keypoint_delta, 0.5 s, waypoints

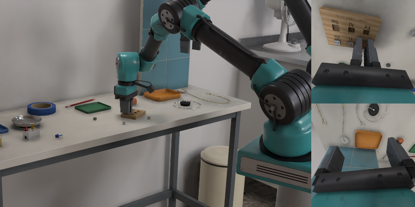R 165 380 2214, 0 100 0, -53 0 -85, 94. L -95 592 1972, 1 100 0, -41 0 -91, 9. Camera 622, 1 27 96, 100 -4 0

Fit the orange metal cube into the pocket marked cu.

L500503500494500486506500514
